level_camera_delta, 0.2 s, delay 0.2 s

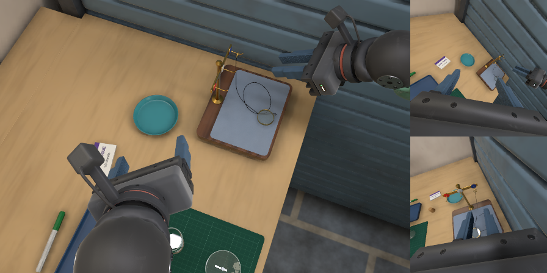R 143 623 415, -70 62 37, 47 0 88, 24. L -79 501 185, -1 66 75, 94 -26 24, 81. Camera 803, -1 92 39, 100 1 0

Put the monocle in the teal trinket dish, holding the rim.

R562484462500500500500 L569551553489511503489
